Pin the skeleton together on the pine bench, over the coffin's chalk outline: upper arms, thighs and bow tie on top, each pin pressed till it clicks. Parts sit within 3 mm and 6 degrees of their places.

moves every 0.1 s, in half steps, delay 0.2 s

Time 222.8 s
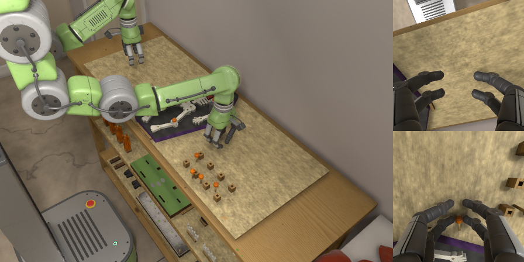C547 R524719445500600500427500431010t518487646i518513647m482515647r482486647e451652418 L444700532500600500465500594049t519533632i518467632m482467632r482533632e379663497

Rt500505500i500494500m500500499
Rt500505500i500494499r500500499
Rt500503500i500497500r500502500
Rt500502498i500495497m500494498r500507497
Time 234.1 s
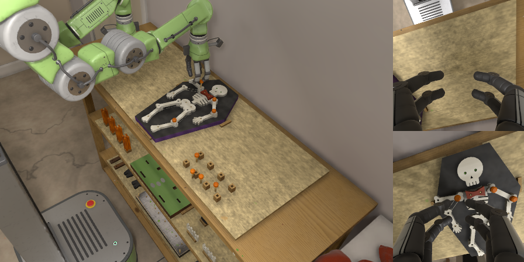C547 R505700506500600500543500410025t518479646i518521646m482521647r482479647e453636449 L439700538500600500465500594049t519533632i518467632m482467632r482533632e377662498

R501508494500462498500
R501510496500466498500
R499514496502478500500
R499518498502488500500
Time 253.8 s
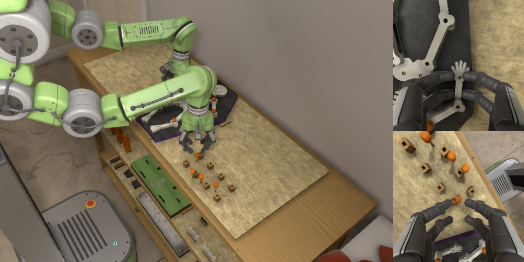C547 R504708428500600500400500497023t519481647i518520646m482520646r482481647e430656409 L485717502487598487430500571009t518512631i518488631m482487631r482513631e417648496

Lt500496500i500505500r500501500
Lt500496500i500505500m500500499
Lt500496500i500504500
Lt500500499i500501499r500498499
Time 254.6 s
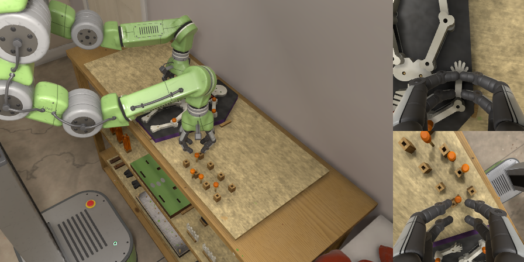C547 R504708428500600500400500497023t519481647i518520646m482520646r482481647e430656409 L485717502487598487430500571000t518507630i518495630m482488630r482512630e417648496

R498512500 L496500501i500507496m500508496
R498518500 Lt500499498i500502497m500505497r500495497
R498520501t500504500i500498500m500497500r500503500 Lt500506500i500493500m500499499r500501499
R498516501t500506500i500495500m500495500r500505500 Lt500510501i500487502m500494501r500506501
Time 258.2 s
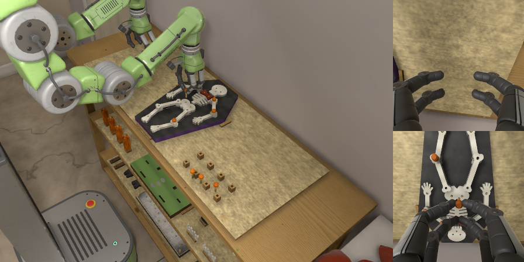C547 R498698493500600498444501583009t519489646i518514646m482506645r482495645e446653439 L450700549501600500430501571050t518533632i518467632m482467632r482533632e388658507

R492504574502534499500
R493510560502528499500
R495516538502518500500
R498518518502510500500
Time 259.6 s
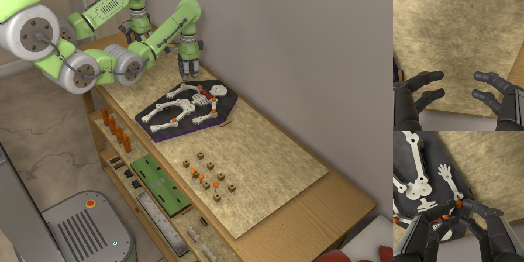C547 R497703511500600499470501595009t519489646i518514646m482506645r482495645e449649451 L450700549500600500430500571050t518533632i518467632m482467632r482533632e388658507

hold
hold
hold
hold
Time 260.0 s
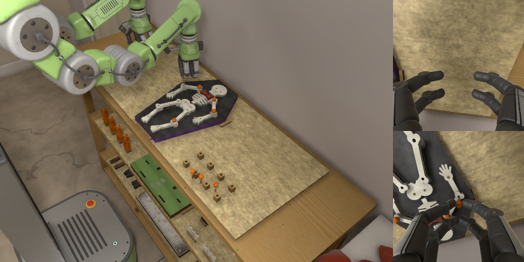C547 R497703511500600499470501595009t519489646i518514646m482506645r482495645e449650451 L450700549500600500430500571050t518533632i518467632m482467632r482533632e388657507

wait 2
R499500498
R497504497t500513494i500483493
R497506497
R497508497
R499510498
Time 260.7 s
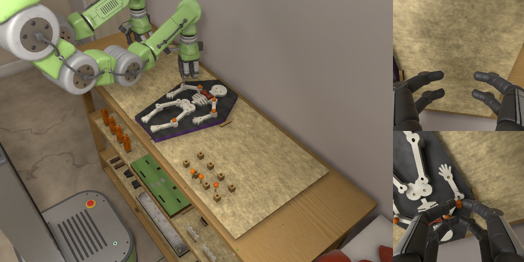C547 R497704511500600499470501595009t519489646i518514646m482506645r482495645e449650451 L450700549500600500430500571050t518533632i518467632m482467632r482533632e388657507

R500510498
R500508498
R499508498
R499510498
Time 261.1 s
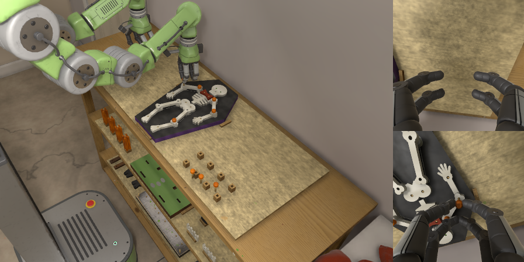C547 R497706511500600499470501595009t519489646i518514646m482506645r482495645e449651451 L450700549500600500430500571050t518533632i518467632m482467632r482533632e388657507

R499510498
R499508498
hold
hold
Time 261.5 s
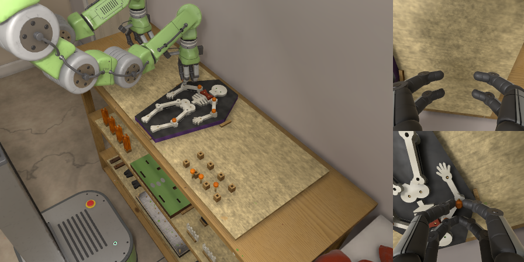C547 R497708511500600499470501595009t519489646i518514646m482506645r482495645e449651451 L450700548500600500430500571050t518533632i518467632m482467632r482533632e388657507

hold
R499504498
R499508498t500510496i500487495m500487494r500513494
Rt500503499i500495499m500495498r500505498
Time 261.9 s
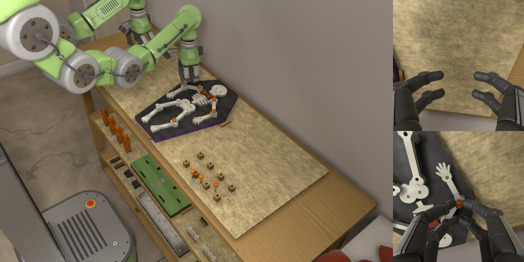C547 R497708511500600499470501595009t519489646i518514646m482506645r482495645e449651451 L450700549500600500430500571050t518533632i518467632m482467632r482533632e388657507

Rt500499500i500501500m500501500r500499500
Rt500499500i500501500m500501500r500499500
R498502500t500498500i500501500m500502500r500498500
Rt500498500i500502500r500498500
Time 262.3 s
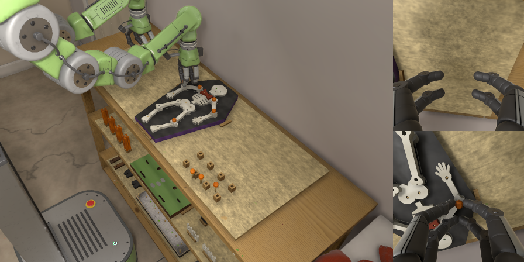C547 R497709511500600499470501595012t519487646i518516646m482507646r482493646e449651451 L450700548500600500430500571050t518533632i518467632m482467632r482533632e388657507

Rt500496500i500504500m500503500r500497500
Ri500502500 L499498498
Rt500499500m500507500r500493500
Ri500499500r500493500
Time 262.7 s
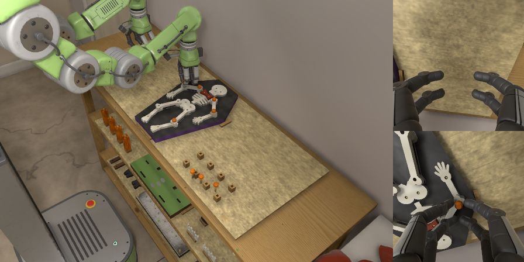C547 R497709511500600499470501595019t519484646i518519646m482510646r482491646e449651451 L450700549500600500430500571050t518533632i518467632m482467632r482533632e388657507

Rt500499500i500498500m500505500
Rt500499500i500499500
R499496498m500502500r500498500
R500480498
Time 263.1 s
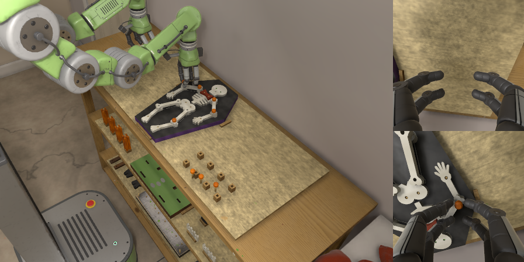C547 R497709511500600499470501595018t519483646i518517646m482516646r482484646e449651451 L450700549500600500430500571050t518533632i518467632m482467632r482533632e388657507

R500464500t500502501i500498501m500499501r500502501
R500468500t500504501i500496501m500497501r500504501
Rt500505500i500495500m500496500
Rt500506500i500494500m500495500r500506500
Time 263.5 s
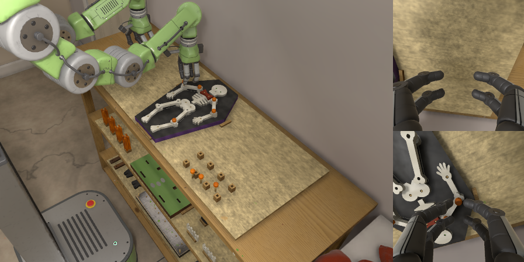C547 R497704511500600499470500595013t519486647i518515647m482515647r482485647e449650451 L450700548500600500430500571050t518533632i518467632m482467632r482533632e388657507

Rt500506500i500494500m500495500r500506500
Rt500505500i500494500m500495500r500506500
Rt500506500i500494500m500495500r500506500
R499502498i500495500m500495500
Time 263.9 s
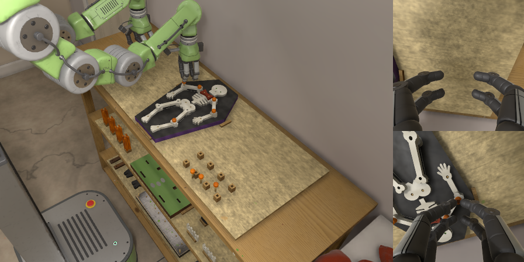C547 R497704511500600499470501595000t519493647i518508647m482510647r482492647e449650451 L450700549500600500430500571050t518533632i518467632m482467632r482533632e388657507

R499504498t500502499i500497499m500498499r500503499
R499510498t500505498i500493497m500494498r500507497
R499514498t500508496i500489495m500490496r500511495
R497518495i500488495
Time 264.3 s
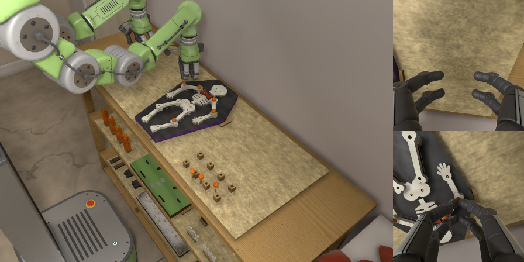C547 R497705512500600499470500595000t519494647i518507647m482507647r482495647e450650451 L450700548500600500430500571050t518533632i518467632m482467632r482533632e388657507

R497522495i500488495
R499524496
R499520496
R499518496
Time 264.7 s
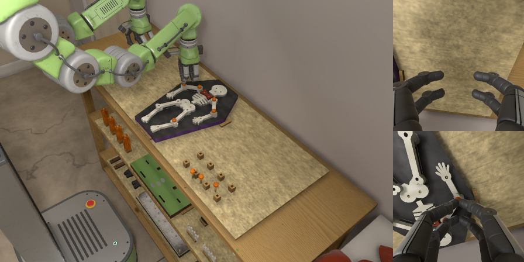C547 R497708512500600499470500595000t519495647i518507647m482507647r482495647e450651451 L450700548501600500430500571050t518533632i518467632m482467632r482533632e388657507

hold
hold
hold
hold
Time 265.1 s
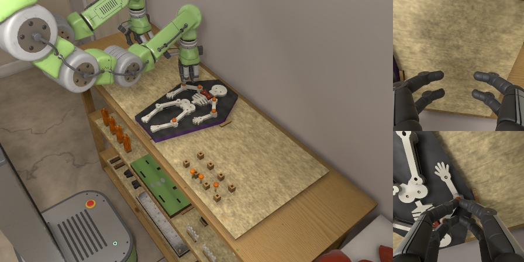C547 R497708512500600500470500595000t519495646i518507647m482507647r482495647e450650451 L450700548501600500430500571050t518533632i518467632m482467632r482533632e388657507

hold
R499508496
R500496494
R500488492
R502482484
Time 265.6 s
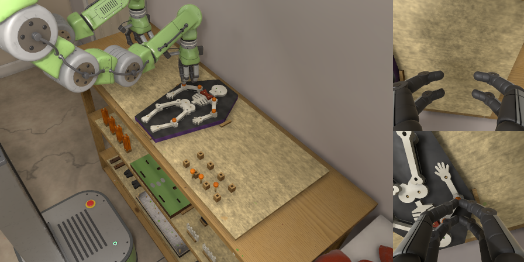C547 R497708511499600499470500595000t519495646i518507647m482507647r482495647e450650451 L450700548501600500430500571050t518533632i518467632m482467632r482533632e388657507

R506478458m500491496
R512480427m500490496r500510495
R519488400t500502498i500494496m500496497r500505497
R526496381t500493500i500505499m500505499r500494499
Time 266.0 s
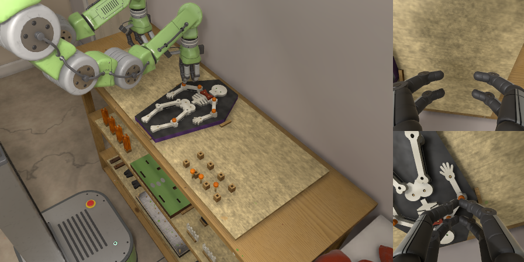C547 R498705506500600499470500595000t519495647i518507647m482507647r482495647e449653446 L450700549500600500430500571050t518533632i518467632m482467632r482533632e388657507

R528500373t500487500i500512500m500512500r500487500
R529502371t500488500i500512500r500487500
R528502373m500508501
R527502371i500504500
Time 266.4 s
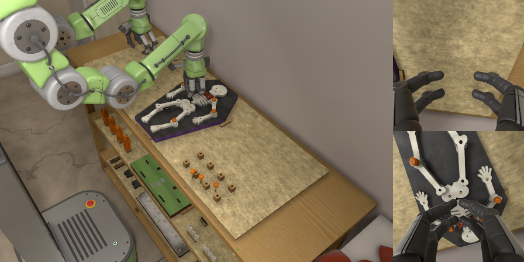C547 R503704482500600500470500595011t519486647i518513646m482514646r482487646e446659431 L450700548500600500430500571050t518533632i518467632m482467632r482533632e388657507

R527500371498502500500m500502500
R527500371
R528500373
R528502373
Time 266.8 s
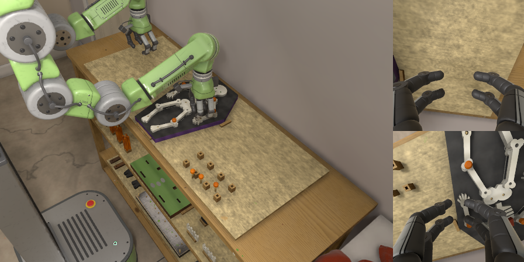C547 R509704456500600500471500596022t519481646i518519646m482519647r482481646e443661419 L450700548500600500430500571050t518533632i518467632m482467632r482533632e388657507

R528502373
R529500371
R526500373
R526500374
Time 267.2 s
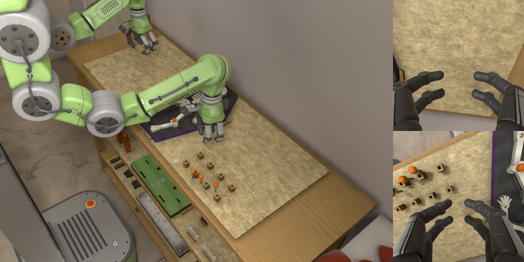C547 R516704426500600500471500596022t519481646i518519646m482520647r482481646e443661411 L450700548500600500430500571050t518533632i518467632m482467632r482533632e388657507

R524502382
R522506398
R514510429
R508512459
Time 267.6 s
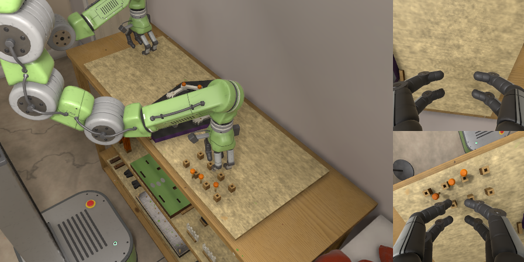C547 R521705405500600500471500596022t519481646i518519646m482520647r482481646e446660404 L450700548500600500430500571050t518533632i518467632m482467632r482533632e388657507

R502508484 L498500501
R499504496
hold
hold
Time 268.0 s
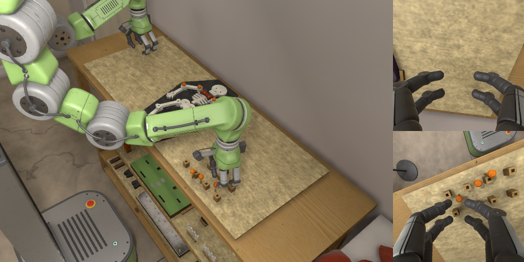C547 R523707397500600500471500596022t519481646i518519646m482520647r482481646e447660402 L450700548500600500430500571050t518533632i518467632m482467632r482533632e388657507

hold
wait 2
R497498503
hold
hold
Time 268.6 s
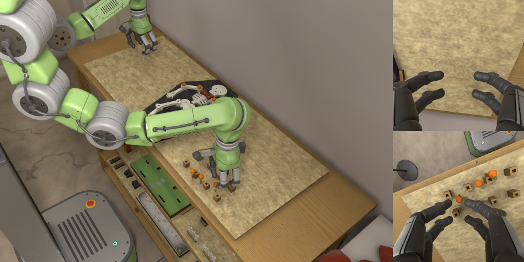C547 R523707397500600499471501596022t519481646i518519646m482520647r482481646e447660403 L450700548500600500430500571050t518533632i518467632m482467632r482533632e388657507

hold
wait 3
R496504499
R496512501
R496518501502500500500
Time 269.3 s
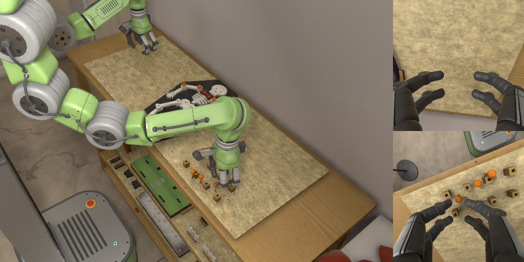C547 R523708397500600499471501596022t519481646i518519646m482520647r482481646e447660403 L450700548500600500430500571050t518533632i518467632m482467632r482533632e388657507

R496520499t500502500i500498500m500497500r500502500
R496518499t500504500i500496500m500495500r500504500
R498510500i500495500m500495500
Rt500504500i500495500m500495500r500504500
